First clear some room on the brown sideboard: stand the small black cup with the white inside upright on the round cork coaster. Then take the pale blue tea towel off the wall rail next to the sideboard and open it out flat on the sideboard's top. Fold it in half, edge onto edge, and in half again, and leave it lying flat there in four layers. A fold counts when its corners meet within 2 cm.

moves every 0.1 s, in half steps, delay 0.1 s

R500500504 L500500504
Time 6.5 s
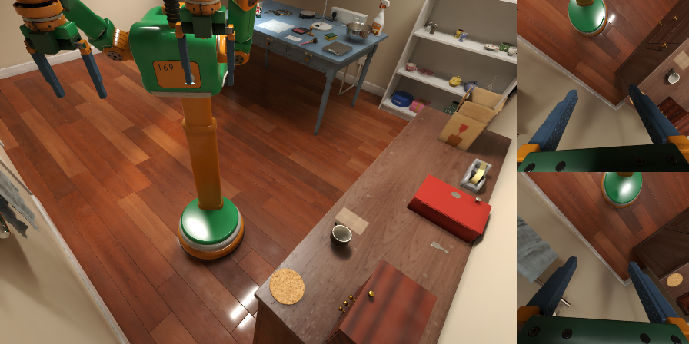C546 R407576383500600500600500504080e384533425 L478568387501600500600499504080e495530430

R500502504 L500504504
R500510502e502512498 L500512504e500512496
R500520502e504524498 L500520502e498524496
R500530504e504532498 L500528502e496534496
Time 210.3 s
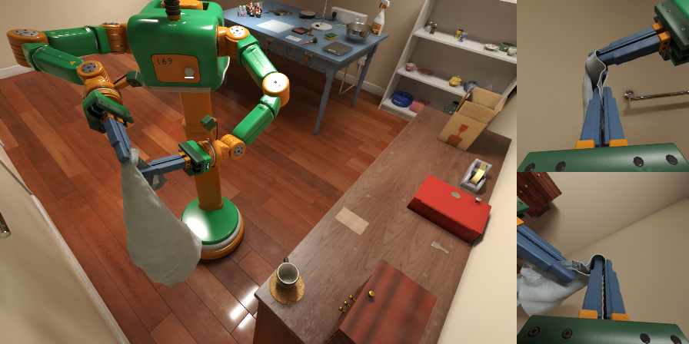C546 R447579335551522417462420455002e371562409 L445591339426476437436501576003e518585415

hold
hold
hold
L498498504
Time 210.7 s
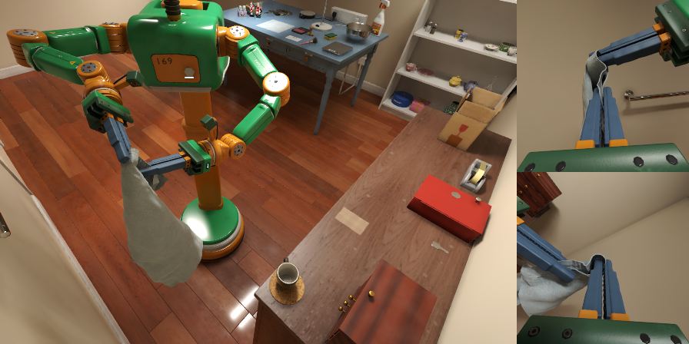C546 R447579335551522417462420455002e371562409 L445591339426476437436500576003e518585415

L498498504498500502500
L498498504
hold
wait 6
R500500504504500498500 L500500506504498498500
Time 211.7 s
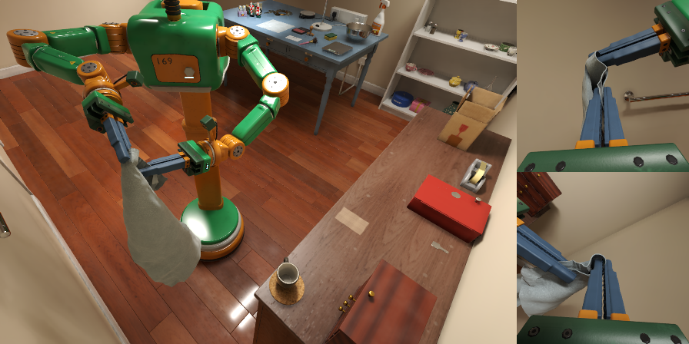C546 R447579335551522417462420455002e371562409 L445591339426475438436500576003e518585415

R500500506508500498500 L504500510508496494500
R502500508512500496500 L506500514514494490500
R504502510516502494500 L510498518518490486500e528488518
R504504512520502494500 L508496524520490484500e530472518
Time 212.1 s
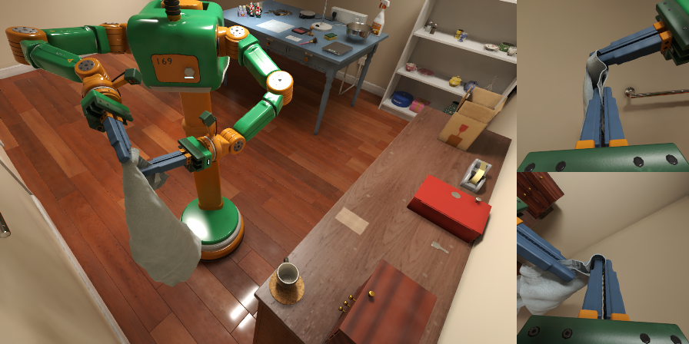C546 R448579335552526419460423450002e372560409 L446591340427483434433498574003e522584417

R504506514522502494500 L504496530522490482500e522446508
R504508512522502492500 L504498530524490482500e514424502
R504508512524500492500e508492498 L508500526526488482500e502412500
R504510512524500492500e508486502 L510502522526486480500e490408500
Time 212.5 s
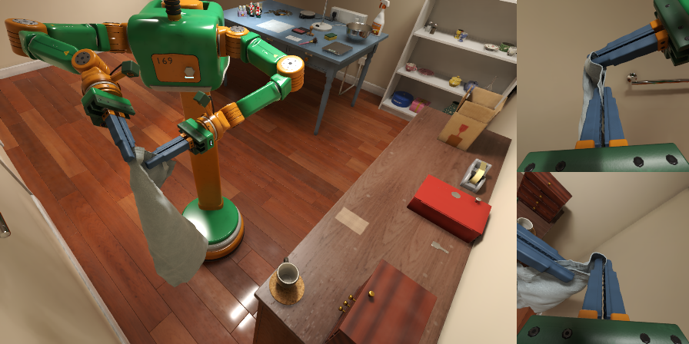C546 R449580337552536423455434439002e373556410 L448590345433504426426496567003e527573420

R504510512522502492500e510482502 L510502520528486480500
R506508514522502494500e510488500 L512500520526486482500
R508510516524502494500e512494498 L514500522526486480500e466414512
R508512514524502492500e510496496 L512500522526486480500e458418517
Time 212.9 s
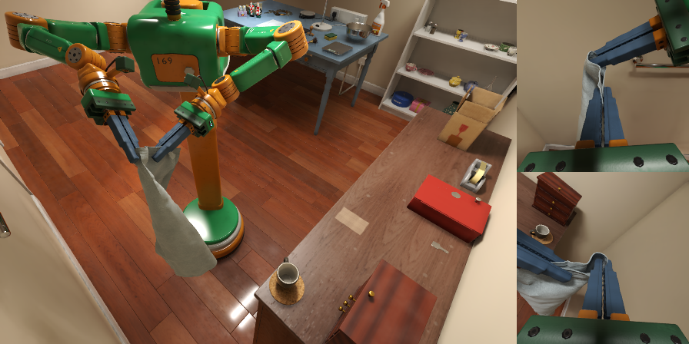C546 R450583339554546429451449429002e375553410 L451591349443528423419495558003e524553421

R508512514522500492500 L510500522526486482500e450422521
R508512514520500494500 L510500520524486482500e446432523
R506510512518502494500e510496498 L510498518520486484500e444440525
R502506508512502496500 L508500516516490490500e454458519
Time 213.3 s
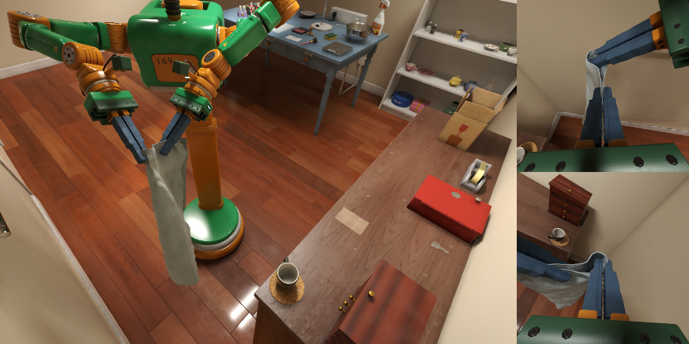C546 R452585342556554438448465422002e377553409 L454591354457550425413498549003e515536426

R500502506506502498500 L504500512510494494500e468474512
Le482488504
L502500504502498498500
Le498502498
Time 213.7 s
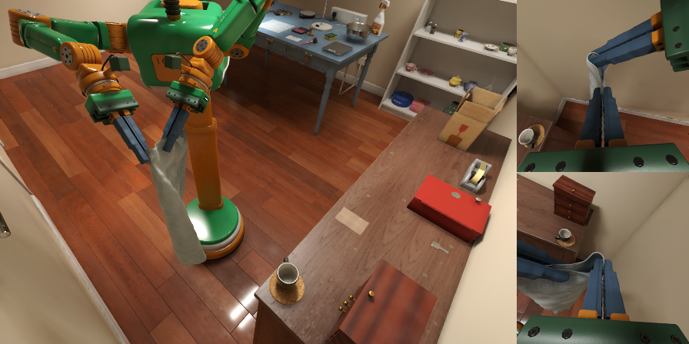C546 R452586343557557441446471421002e377552409 L455591355464558427410500544003e508529430

hold
R498500502
hold
hold
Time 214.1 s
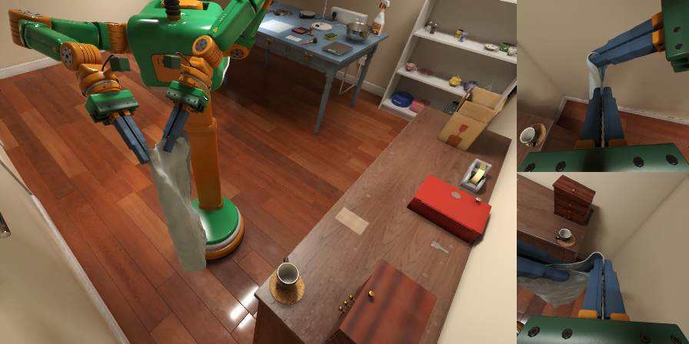C546 R452586343557557441446471421002e377552409 L455591355465559427410500544003e507529430

hold
hold
hold
hold
